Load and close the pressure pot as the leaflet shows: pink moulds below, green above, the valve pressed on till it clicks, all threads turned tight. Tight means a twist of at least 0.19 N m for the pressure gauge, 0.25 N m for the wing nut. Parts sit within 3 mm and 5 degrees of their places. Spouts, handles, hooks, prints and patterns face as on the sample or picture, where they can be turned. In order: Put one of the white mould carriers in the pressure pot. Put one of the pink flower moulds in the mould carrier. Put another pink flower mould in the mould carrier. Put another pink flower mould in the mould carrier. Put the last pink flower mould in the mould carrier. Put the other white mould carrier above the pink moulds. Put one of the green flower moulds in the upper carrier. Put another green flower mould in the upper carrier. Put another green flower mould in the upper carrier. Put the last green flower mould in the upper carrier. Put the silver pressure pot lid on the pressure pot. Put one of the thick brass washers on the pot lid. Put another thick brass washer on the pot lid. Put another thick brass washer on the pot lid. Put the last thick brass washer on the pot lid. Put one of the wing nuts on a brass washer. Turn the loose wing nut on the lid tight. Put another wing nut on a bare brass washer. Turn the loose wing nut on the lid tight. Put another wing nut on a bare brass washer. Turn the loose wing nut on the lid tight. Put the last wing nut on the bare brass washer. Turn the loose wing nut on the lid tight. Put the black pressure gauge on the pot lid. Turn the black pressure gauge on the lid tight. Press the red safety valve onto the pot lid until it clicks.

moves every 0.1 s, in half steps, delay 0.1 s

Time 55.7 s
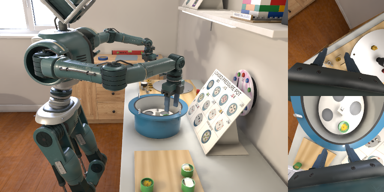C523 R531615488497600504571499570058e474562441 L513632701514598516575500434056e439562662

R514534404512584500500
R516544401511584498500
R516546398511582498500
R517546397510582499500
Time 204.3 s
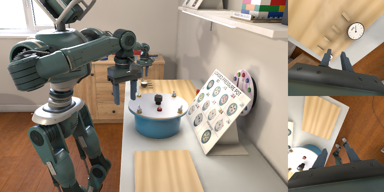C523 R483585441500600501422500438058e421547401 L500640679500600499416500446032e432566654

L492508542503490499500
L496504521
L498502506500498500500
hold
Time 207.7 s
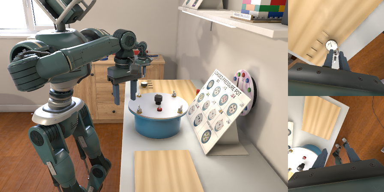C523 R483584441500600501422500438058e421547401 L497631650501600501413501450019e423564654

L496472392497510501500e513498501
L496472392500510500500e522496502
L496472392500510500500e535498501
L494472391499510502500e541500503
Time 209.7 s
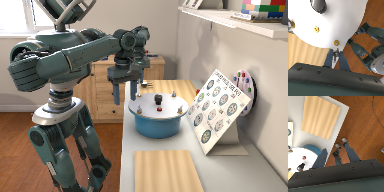C523 R483585441500600501422500438058e421547401 L493603543501600500402501480019e496553619

L499514494
hold
hold
hold
L502508501
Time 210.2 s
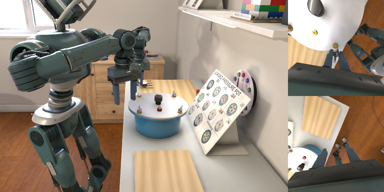C523 R483585441500600501422500438058e421547401 L492606541500600500402500481019e497553616

L504520500
L504536500502502501500
L504544500
L502538501
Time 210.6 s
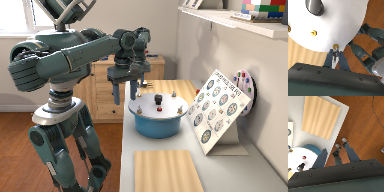C523 R483585441500600501422500438058e421547401 L493610541500600500402500481019e497555616

L500526500
L500518500
L500516500
L500516500
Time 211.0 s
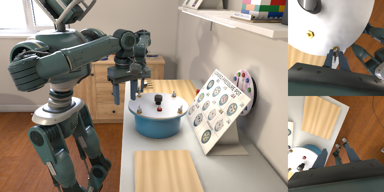C523 R483585441500600501422500438058e421547401 L493616541500600500402500482019e498558616

L499516502
L500510500
hold
hold
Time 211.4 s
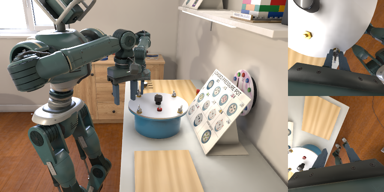C523 R483584441500600501422501438058e421547401 L493619541500600500402500482019e498559616

L502504501500522500500
L502504501500546500500
L502504501500558500500e500496500
L502504501500558500500
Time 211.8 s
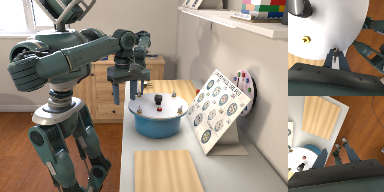C523 R483585441500600501422501438058e421547401 L493619541500600500400500502019e498559616

L502504501500558500500
L502504501500554500527
L502504501500536500500
hold
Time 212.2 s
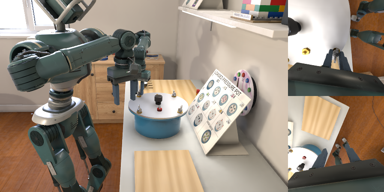C523 R483585441500600501422500438058e421547401 L493619541500600501408500540026e498559616

hold
hold
hold
L500498500
L507488497
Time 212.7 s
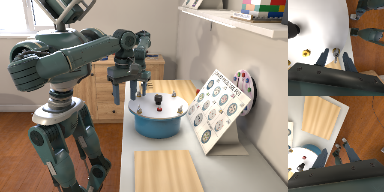C523 R483585441500600501422500438058e421547401 L493619541500600501410500543046e498559616

L516478498
L527482510500492500500
L534494524500482500500
L540500519500478500500
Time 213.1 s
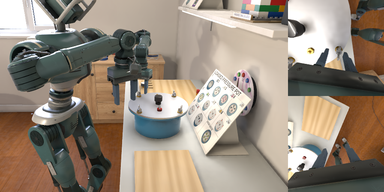C523 R483585441500600501422500438058e421547401 L496616542500600501409500541046e497558617

L540502500500476500500
L534502477500476500500
L519502463499478497500
L498500458499478497500e519490463
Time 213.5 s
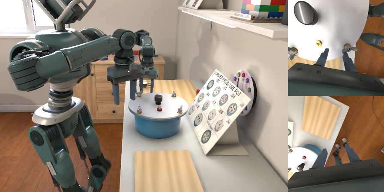C523 R483584441500600501422500438058e421547401 L504616543499600501403499525046e497558617

L481500464498476499500
L466500478500476500500
L460500500500478500500
L462500523500478500500
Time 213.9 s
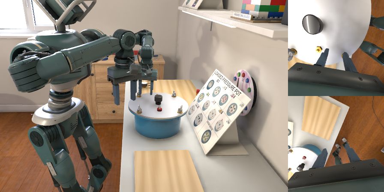C523 R483585441500600501422500438058e421548401 L501616536500600500400500508045e500557611

L470500540499476502500
L488500552501476503500
L509502556502478501500
L525502542502478501500
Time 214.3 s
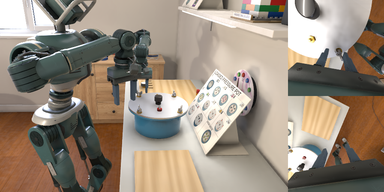C523 R483585441500600501422501438058e421548401 L496616542500600500400500491046e497558618

L536500521500478500500
L540500497501478498500
L537500479501478498500
L521502464501478498500
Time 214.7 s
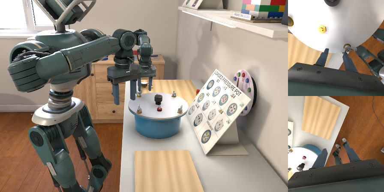C523 R483584441500600501422501438058e421548401 L502616548500600500403500475046e494558622

L504500457501476498500
L482500465500476500500
L465500480498476499500
L456500502498478499500e497492505
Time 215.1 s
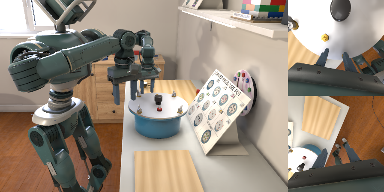C523 R483585441500600501422500438058e421548401 L503617540500600501409500459045e498558615

L454500520499478502500
L463500538499478502500
L478502552502478501500
L501502550502478501500
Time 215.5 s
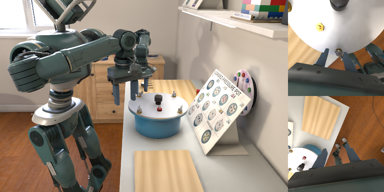C523 R483585440500600501422501438058e421547401 L495617543501600500417500445046e496558619

L520502539502478501500
L536500518502476501500
L543500499500476500500
L536502478500478500500
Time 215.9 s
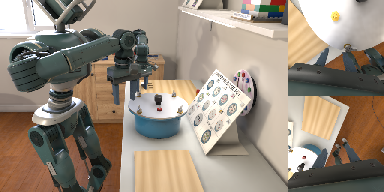C523 R483584441500600501422501438058e421547401 L498617551500600500427500431046e491558626

L524502463501478498500
L503500459501478498500
L481500466500476500500
L461500482498476499500
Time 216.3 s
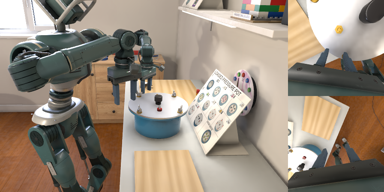C523 R483585441500600501422500438058e421547401 L502617545500600501439501421045e495558620

L450500496498478499500
L450500515500478500500
L454500535501478503500e479494532
L473500545501478503500
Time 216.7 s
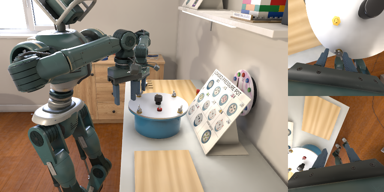C523 R483585441500600501422500438058e421547401 L495617544501600500454501411046e496559619

L498500544500478500500
L520502535502478501500
L536502521502478501500
L542502498502476501500
